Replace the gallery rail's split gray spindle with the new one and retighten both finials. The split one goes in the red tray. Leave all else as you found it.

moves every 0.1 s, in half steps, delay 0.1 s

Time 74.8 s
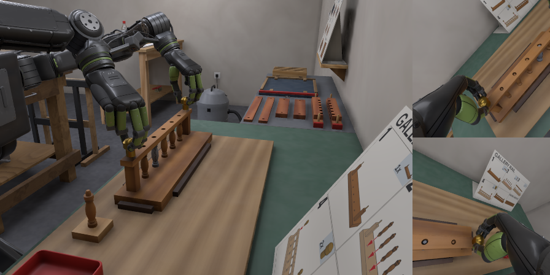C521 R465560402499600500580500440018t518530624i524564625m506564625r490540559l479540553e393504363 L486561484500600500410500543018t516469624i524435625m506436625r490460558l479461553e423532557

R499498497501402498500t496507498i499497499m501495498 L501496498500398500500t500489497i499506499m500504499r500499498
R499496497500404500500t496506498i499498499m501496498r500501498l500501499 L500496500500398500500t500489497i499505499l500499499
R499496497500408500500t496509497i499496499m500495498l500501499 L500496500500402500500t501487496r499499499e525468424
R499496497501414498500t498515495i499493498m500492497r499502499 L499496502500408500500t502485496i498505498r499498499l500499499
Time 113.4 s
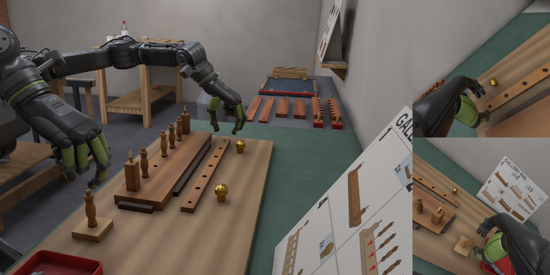C521 R452564373500600502596500473029t515524624i523569625m506569626r490541566l478539560e367527333 L515580476500600500403500526036t515479624i524428625m507427625r490460566l479461560e434535534

hold
hold
hold
hold
R497508501t500503500i500499500m500498500
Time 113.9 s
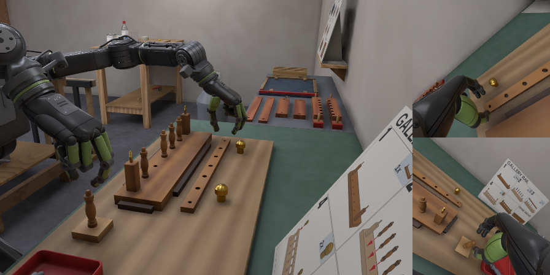C521 R453565374500600500597500475029t515524624i523569625m506569626r490541566l478539560e368526333 L515579476500600500403500526036t515479624i524428625m507427625r490460566l479461560e434535534

R497518498t500508499i500497500m500496499r500500497l501500498
R498524499t500503500i500499500m500498500r500499500l501500500
R498526499t500499500i500499500m501500500
R497526501m500501500r500500502
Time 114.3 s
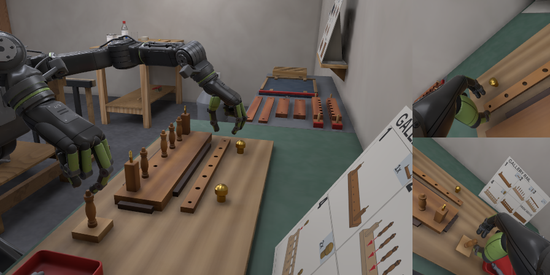C521 R453568374500600500597500475022t515530624i523567625m506566625r490540565l479539559e368528333 L515579476500600500403500526036t515479624i524428625m507427625r490460566l479461560e434535534

R499520502m500501500
R499510502
hold
hold
